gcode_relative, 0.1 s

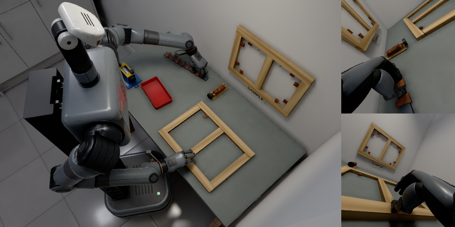R 346 -96 45, 61 29 -74, 77 -1 63, 24, tips 17 27 124, 25 67 124, 6 67 124, -13 40 67. L 506 405 23, 0 0 -100, -69 72 0, 25, tips 17 -26 124, 25 -67 125, 6 -67 125, -13 -41 67. Base. Camera 251 -516 1226, 4 49 -87, 99 -16 -5

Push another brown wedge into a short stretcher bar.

T1 G91 G1 X0.0 Y0.0 Z0.0 A0.0 B0.0 C0.0 S37.3
T2 G91 G1 X0.0 Y0.3 Z0.8 A0.0 B0.0 C0.0 S24.7
